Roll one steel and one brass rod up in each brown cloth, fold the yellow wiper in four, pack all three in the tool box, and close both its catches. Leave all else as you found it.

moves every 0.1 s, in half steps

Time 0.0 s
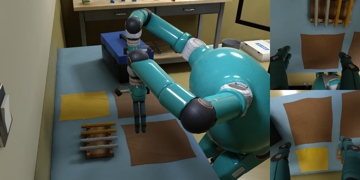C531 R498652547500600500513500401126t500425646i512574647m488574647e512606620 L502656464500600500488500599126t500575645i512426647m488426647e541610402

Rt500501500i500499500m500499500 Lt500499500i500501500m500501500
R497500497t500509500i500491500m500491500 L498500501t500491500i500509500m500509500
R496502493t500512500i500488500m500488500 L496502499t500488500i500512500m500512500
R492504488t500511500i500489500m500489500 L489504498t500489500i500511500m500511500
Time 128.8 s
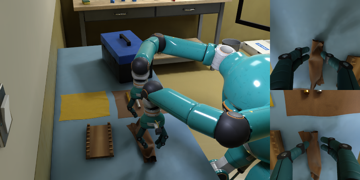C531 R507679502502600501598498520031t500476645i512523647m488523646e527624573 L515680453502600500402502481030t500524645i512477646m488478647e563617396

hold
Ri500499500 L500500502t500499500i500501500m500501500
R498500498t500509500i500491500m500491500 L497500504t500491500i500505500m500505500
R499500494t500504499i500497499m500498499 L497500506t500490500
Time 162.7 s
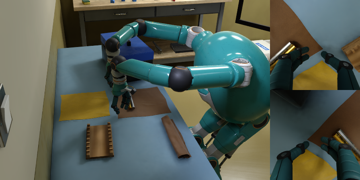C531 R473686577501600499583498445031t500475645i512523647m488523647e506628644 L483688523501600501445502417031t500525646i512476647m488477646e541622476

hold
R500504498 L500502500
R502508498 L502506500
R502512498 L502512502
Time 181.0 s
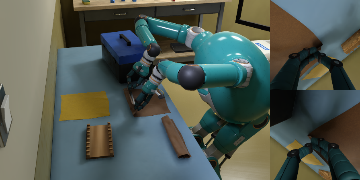C531 R493687578448585489578542453000t500497644i512497645m488503648e510625657 L502689530448585489447458426000t500505646i512496647m488495647e549615467

hold
hold
hold
hold
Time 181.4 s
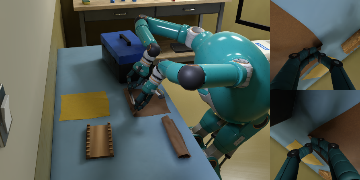C531 R493687578448585489578542453000t500497644i512497645m488503648e510625657 L502689530448585489447458426000t500505646i512496647m488495647e549615467

hold
hold
hold
hold
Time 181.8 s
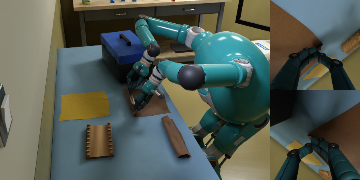C531 R493687578448585489578542453000t500497644i512497645m488503648e510625657 L502689530448585489447458426000t500505646i512496647m488495647e549615467

hold
hold
hold
hold
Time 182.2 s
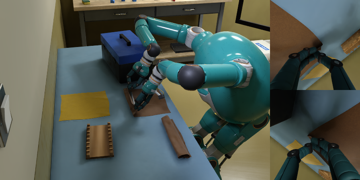C531 R493687578448585489578542453000t500497644i512497645m488503648e510625657 L502689530448585489447458426000t500505646i512496647m488495647e549615467

hold
hold
hold
R502500500502500498500 L502500500500502498500
R504500501503498495500t500518489i500489493m500482490 L504502501499502496500t500478487i500517491m500518491
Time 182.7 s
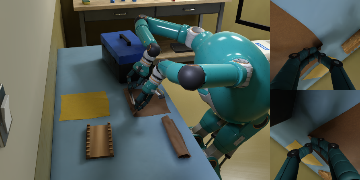C531 R494688578449585490578541454000t500497644i512497645m488503648e510625657 L502689530449585490446459426000t500505646i512496647m488495647e549615467

R506500501504496493500t500503496i500503498m500497495 L506500501499502494500t500494495i500503496m500504496
R508500502504496493500t500488500i500517501m500512498 L508500502500504492500t500510499i500489499m500491499
R506500501501498494500t500484501i500519502m500515499 L506500501499504494500t500514500i500486500m500487500
R504500499501498496500t500484502m500516501 L504502501499502494500t500516501i500485501m500486501
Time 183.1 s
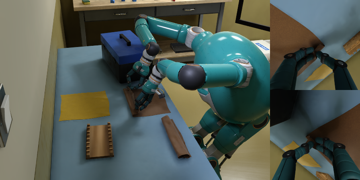C531 R495688579453588490581538456010t500485645i512512646m488513646e510624657 L504689530453588490443461428011t500515645i512486646m488486646e549615467

Rt500492501m500509501 L502500500t500508501i500492501m500492501
Rm500503501 Lm500498500
Lt500499500i500501500
Ri500501500 Li500501500
hold
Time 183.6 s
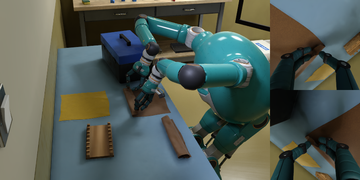C531 R495688579454588490582538457021t500480645i512518647m488518647e510624657 L504689530454588490442462428020t500519646i512482647m488482647e549614467

hold
R506500501503496497500 L506500501499504496500
R512500503506490491500 L512500503498510491500
R516498503509486488500 L516498503499514487500
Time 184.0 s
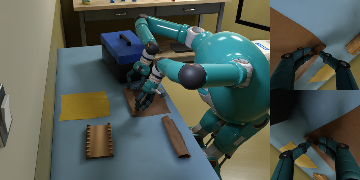C531 R497688579458590491585536462021t500480645i512518647m488518647e510624657 L506689531457590491437464431020t500519646i512482647m488482647e549614466

R520498504509484486500 L520498504497516483500e505490497
R522498505511482486500 L522498505496518483500e504484501
R522500505511482486500 L521500507496518483500
R520502504509484486500 L520500504497516483500
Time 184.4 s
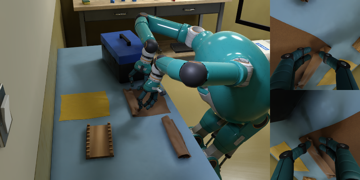C531 R502688580469595493593529476021t500480645i512518647m488518647e510622657 L511689532468595494425471441020t500519646i512482647m488482647e550612466

R516498503509486488500 L516498503497514485500
hold
R504500501
hold
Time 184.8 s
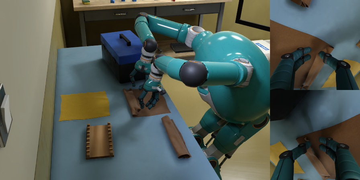C531 R504687580473596495595526481021t500480645i512518647m488518647e510621657 L512689532473596494421474445020t500519646i512482647m488482647e550612467

hold
hold
hold
R498498500500498498500t500503501i500496500m500495500 L500498500500502498500t500496500i500504500m500505500
R498496498501496496500t500504501i500495500 L500496502501504496500t500496499i500503499m500503499
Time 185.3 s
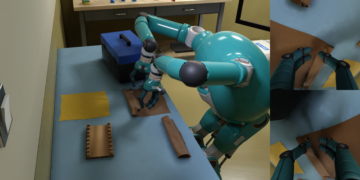C531 R503687580474596495595525482018t500482646i512516647m488516647e510621657 L512688532473596495420475446017t500517645i512484647m488484647e550612467

R501492496501494496500t500504500 L500492502501506494500t500488496i500509497m500509497
R501490496503492495500t500504499i500496499m500496499 L499490504499508494500t500497499i500502499m500502499
R499486496504490491500t500502500i500499500m500499500 L499486504500510492500t500490496i500508497m500508497
R499484494504488489500t500501500 L497484505501512488500t500503503i500499502m500499502
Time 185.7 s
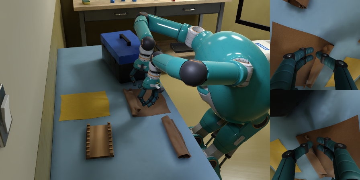C531 R504685579479598495597520489010t500486645i512513646m488513647e510620656 L512686533479598496415480451002t500509643i512490644m488490644e550611467

R501482494504488489500 L496482507501514488500t500496498i500503499m500503499
R502482492504486489500 L498480508501514488500t500505503i500496502m500496502
R500482492504486489500 L496480507501514486500t500504501i500498501m500498501
R498482491504486489500 L492482507499514485500t500505502
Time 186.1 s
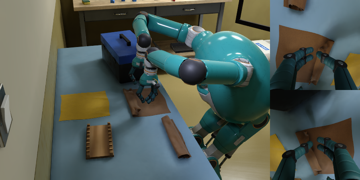C531 R504681578488599497599512499010t500486646i512513647m488513647e510619655 L511682534488599498409489460008t500513645i512488646m488488646e550610468

R486486487504486489500 L482486508500514490500
R476490480504486491500 L469490510500514492500
R466494476504486493500 L459494512500514492500
R462496476501486494500 L454496513502514492500
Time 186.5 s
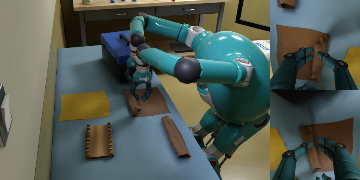C531 R499679574494600499599506509010t500486646i512513647m488513647e508620649 L506680536494600499405494469009t500514645i512487646m488487646e546611472

R460496475501486494500e493500468 L452496512501514494500
R460496475503488495500 L455496511501512494500
R462500476503490495500 L457500509501510496500
R465506482501492496500 L460506504500508498500
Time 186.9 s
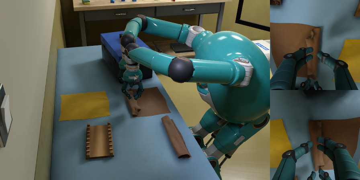C531 R490679568500600500598500519010t500486646i512513647m488513647e507621642 L495680539499600500402499478009t500514645i512487646m488487646e541614479

R470510489 L465510501500506498500
R473512494 L470512498
R478514495 L477512495
R482512496 L483510494
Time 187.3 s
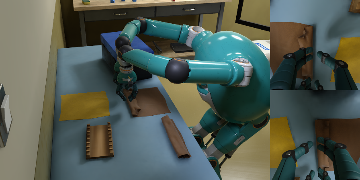C531 R485681567500600500598500520010t500486646i512513647m488513647e506623639 L489682538500600500402501480009t500514645i512487646m488487646e539616482

R486508497500500500500 L488508497
R492504498 L492504500
R496502499 L496502499
hold
L500500500
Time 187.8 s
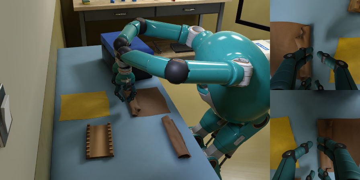C531 R483682567500600500598500520010t500486646i512513647m488513647e506624638 L488683538500600500402500480009t500514645i512487646m488487646e538617482

hold
Rt500496500i500504500m500504500 Lt500504500i500495500m500495500
R502500500500500502500 L502500500500500502500
R506500501499500504500 L506500501499500504500t500504500i500496500m500496500
R510500502499500506500 L510500502499500506500e508486493
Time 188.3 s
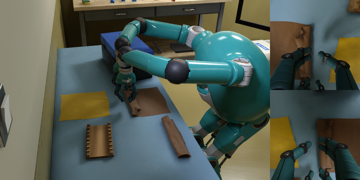C531 R484682567498600500598502520018t500482646i512517647m488517647e506624638 L489683538498600500402498480018t500518645i512483646m488483646e539617482

R512500503498500508500 L514502503498500508500
R516502503498500510500 L516502503497500512500
R518502504497500512500 L518502502497500512500
R520502504497500514500 L520502504497500512500
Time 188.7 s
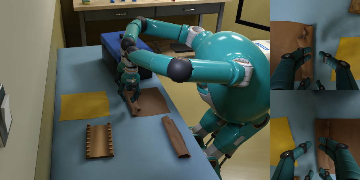C531 R487682567490599498597510520018t500482646i512517647m488517647e506623642 L492684539490599498403490480019t500519645i512483646m488483646e541614480

R520502504497500514500e505488515 L520502502497498514500
R520502504497500514500e505488515 L520502504497500514500
R520502502497500514500e504492511 L520502504497500514500
R522502505497500512500e504492511 L520504504497500514500
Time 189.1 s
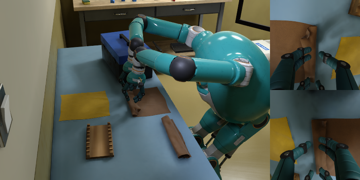C531 R491683568480598496596521520018t500482646i512517647m488517647e507621645 L496684540480598496404479480019t500519645i512483646m488483646e543612477

R520504504497500512500 L520506502497500512500
R516510503497500512500 L516510503497500512500
R514522503498500510500 L514520503498500510500
R508524502499500506500 L510526502499500506500
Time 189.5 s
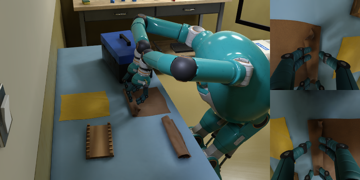C531 R494686569472596494594529519018t500482646i512517647m488517647e507621646 L499687540472596495406471481019t500519645i512483646m488483646e543611476

R504524501499500504500 L506526501
R502522500 L502522500
R502518500 L500518500
R500512500 L500512500
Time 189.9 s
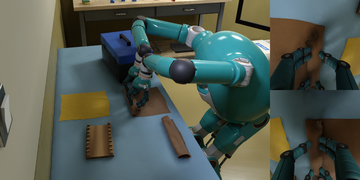C531 R495690569471596494594530519018t500482646i512517647m488517647e507623646 L500691540472596494406471480019t500519645i512483646m488483646e543614476

R500508500 L500508500
hold
R500502500
hold
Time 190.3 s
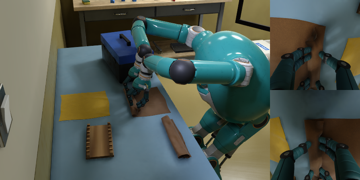C531 R495690569471595494594530519019t500481646i512517647m488517647e507624646 L500692540471596495406471480019t500519645i512483646m488483646e542614476

hold
Lt500499501
hold
hold
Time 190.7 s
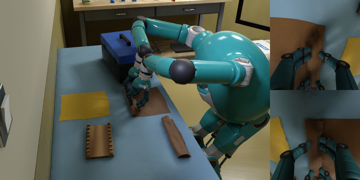C531 R495691569471595494594530519019t500481646i512517647m488517647e507624646 L500691540471596495406470480019t500518646i512483646m488483646e542614476

hold
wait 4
Rt500501500
hold
Lt500500499
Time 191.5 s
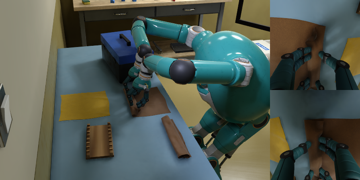C531 R495690569471595494594530519018t500482646i512517647m488517647e507624646 L500691540471596495406470480018t500518646i512483646m488483646e542614476

hold
hold
hold
R502502500i500499500m500499500 L502504500500500500500t500497500i500503500m500503500
R502502500500500502500t500504499i500497499m500496499 L502504500500500502500t500498500i500502500m500502500
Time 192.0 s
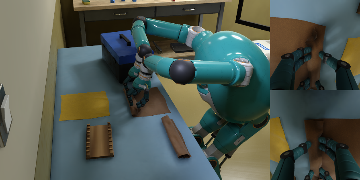C531 R495690569471595494594530519018t500482646i512517647m488517647e507624646 L500692540471596495406471480019t500518645i512483646m488483646e542614476

R504502501t500507497i500494498m500494498 L506502501497500503500t500495499i500504499m500504499
R506502501499500504500t500509497i500493498m500493498 L508504502497500503500t500492497i500506498m500506498
R508502502499500504500 L508504502499500504500i500506498m500506498
R508502502499500506500t500505499i500496499m500496499 L508504500499500504500t500494498
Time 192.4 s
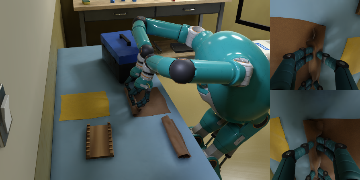C531 R496691569468595493593532519004t500489643i512511645m488511645e507624647 L501692541468594493408467481006t500512643i512488645m488488645e542614476

R508500502499500506500m500497499 L508502500499500504500i500503499m500503499
R508500502499500504500t500501500i500499500m500499500 L508500502499500504500
R508502502499500504500t500499501i500501501m500501501 L506502501499500504500t500498500i500502500m500503500
R506502501499500504500t500498501 L506502501499500504500m500502500
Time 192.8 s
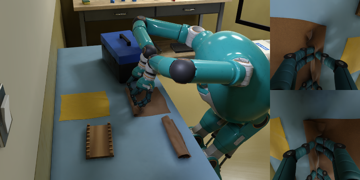C531 R498691570465593492591536519001t500491643i512509645m488509645e507624647 L502692541465593493409464481002t500510642i512491644m488490645e543614476

Rt500497502i500502501 Lt500500501m500501500
R502502500500500502500m500501501 L502502500500500502500i500500501
Lt500501501i500499501m500499501
Lt500501501m500498501
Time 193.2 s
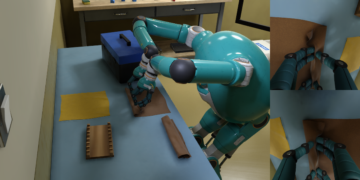C531 R499691570463593492591538519005t500488644i512511646m488510646e507624647 L503692541463593493409462481002t500511644i512491645m488491645e543614476

Lt500502501i500499500
hold
Li500499501
Lt500501501i500499501m500499501
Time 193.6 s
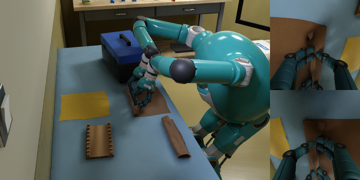C531 R499691570463593492591538519006t500488645i512511646m488511646e507624647 L503692541463593493409462481005t500512644i512490646m488490646e543614476

hold
Ri500501501 Li500499500
Rm500501500
hold
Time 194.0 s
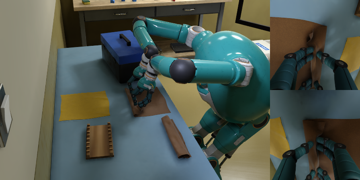C531 R499691570463593492591538519007t500487645i512512646m488511646e507624647 L503692541463593493409462481007t500513645i512489646m488489646e543614476

hold
hold
hold
hold
hold
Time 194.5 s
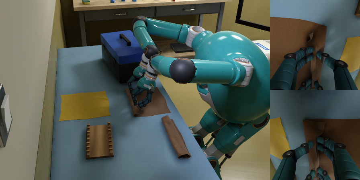C531 R499691570463593492591538519008t500487645i512512647m488511646e507624647 L503692541463593493409462481007t500513645i512488646m488489646e543614476

hold
R502502500 L502502500
R504502501 L504502501
R506502501 L508502502
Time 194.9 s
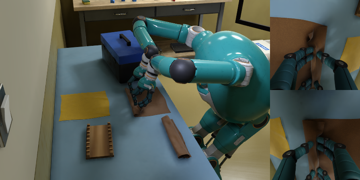C531 R499691570463593492591538519008t500487645i512512647m488511646e507624647 L504692541463593493409462481007t500513645i512488646m488489646e543614476

R508502502 L510502502
R510502502 L510504502
R510502502 L510504502t500503500i500497500m500497500
R510502502 L510504502
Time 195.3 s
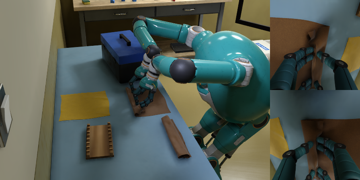C531 R501691570463593492591538519008t500487645i512512647m488511646e507624647 L506692542463593493409462481008t500514645i512488646m488488646e543613476

R508502502 L508504502t500503501e501492504
R506502501t500497500i500502500m500503500 L506502501e501492504
R504502501 Le500500498
L502502498
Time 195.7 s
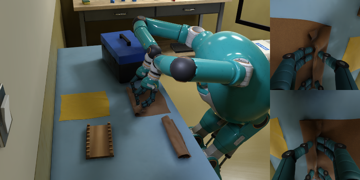C531 R502691571463593492591538519011t500485645i512513647m488513646e507624647 L507692542463593493409462481014t500517646i512486646m488486647e543612477

Rt500498501
R500500500 Lt500499500
hold
Lt500498499
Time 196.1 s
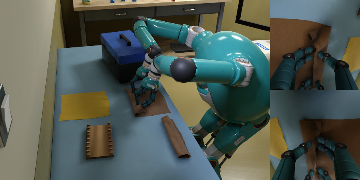C531 R502691571463593492591538519014t500483646i512514647m488514646e507624647 L507692542463593493409462481014t500517646i512486646m488486647e543613477

Rt500501500
Lt500498499
Lt500498500
Rt500501500
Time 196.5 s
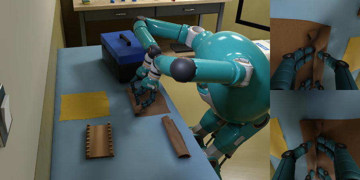C531 R502691571463593492591538519013t500484646i512514647m488514646e507624647 L507692542463593493409462481013t500516645i512486646m488486647e543613477

Lt500498500
hold
hold
hold
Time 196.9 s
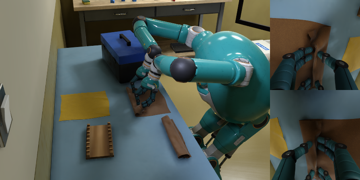C531 R502691571463593492591538519012t500485646i512514647m488514646e507624647 L507692542463593493409462481012t500515645i512486646m488486647e543613477

hold
hold
Rt500500499
hold
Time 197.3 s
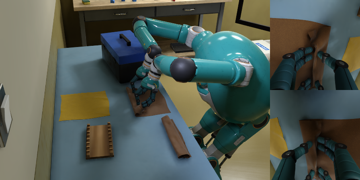C531 R502691571463593492591538519012t500485646i512514647m488514646e507624647 L507692542463593493409462481012t500515645i512486646m488486647e543613477

hold
hold
Rt500500501
hold
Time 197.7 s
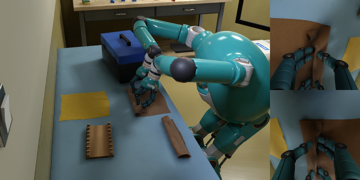C531 R502691571463593492591538519013t500485645i512514647m488514646e507624647 L507692542463593493409462481012t500515645i512486646m488486647e543613477

hold
hold
hold
hold
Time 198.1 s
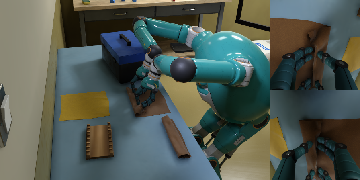C531 R502691571463593492591538519013t500485646i512514647m488514646e507624647 L507692542463593493409462481012t500515645i512486646m488486647e543613477

Lt500499500
hold
Lt500499500
Lt500499500
Lt500499500
Lt500500499
Rt500500499 Lt500500499
R500500500t500501499i500499500 L500502500t500499500
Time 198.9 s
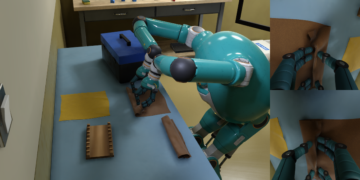C531 R502691571463593492591538519013t500485646i512514647m488514646e507624647 L507692542463593493409462481012t500515645i512486646m488486647e543613477

R500496500500500498500t500501500m500499500 L500498500500500498500t500495499i500503499m500503499
R500490500501500494500 L500490500501500494500t500499500i500501500m500501500
R500482500502500490500 L500482500502500490500t500494497i500505498m500506498
R498476500503500488500 L498476500503500488500t500501500i500499500m500499500
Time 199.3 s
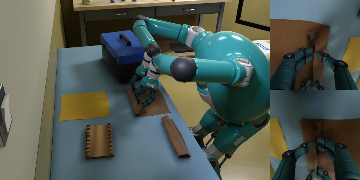C531 R503689571467594493592534519011t500486645i512513647m488514646e507623647 L507690542467594493408466481008t500513644i512487646m488488646e543612476

R492478498503500486500 L492478498503500484500t500502501i500500501m500499501
R488484497504500482500e502488498 L486482497504500482500t500503502
R484488497504500480500e501490494 L482488496504500482500
R480490496504500482500 L480490498504500482500
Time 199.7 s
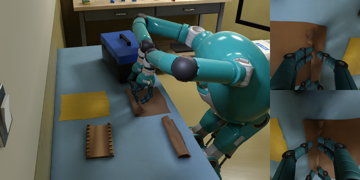C531 R501685570479598495596522520011t500486646i512513647m488513646e508620647 L505686541478597496405478480010t500514645i512487647m488487647e544611475

R477494495504500482500 L476494497504500482500
R471498494504500482500 L473496494504500482500
R469502493504500482500 L469500493504500482500e489510512
R469504493504500482500 L469504493504500482500e486510517
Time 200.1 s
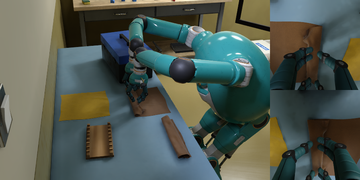C531 R495684569492600498598509520011t500486646i512513647m488513646e507622644 L500685540491600498402491480010t500514645i512487647m488487647e542613477

R475508495503500486500 L473508494503500484500
R480514498502500490500 L478514495502500490500
R488520499501500494500 L488520497501500496500
R494520499 L496520499
